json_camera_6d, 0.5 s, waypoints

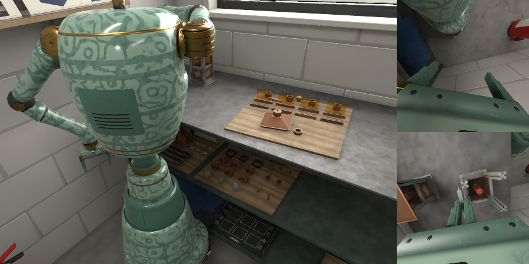R -137 -408 1422, 13 86 49, -61 46 -64, 8. L -511 172 1359, 5 84 55, -91 27 -33, 110. Base. Camera 1497, -6 -84 -54
{"right": {"position": [-0.137, -0.408, 1.422], "rotation": [0.780, 0.220, -0.586, -0.613, 0.460, -0.642], "gripper": 0.008}, "left": {"position": [-0.511, 0.172, 1.359], "rotation": [0.420, 0.480, -0.770, -0.906, 0.267, -0.327], "gripper": 0.110}, "base": [0.000, 0.000, 0.000]}

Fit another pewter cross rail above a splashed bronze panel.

{"right": {"position": [-0.149, -0.393, 1.424], "rotation": [0.778, 0.222, -0.588, -0.616, 0.458, -0.641], "gripper": 0.000}, "left": {"position": [-0.510, 0.171, 1.360], "rotation": [0.413, 0.482, -0.773, -0.909, 0.264, -0.322], "gripper": 0.110}, "base": [0.000, 0.000, -0.001]}
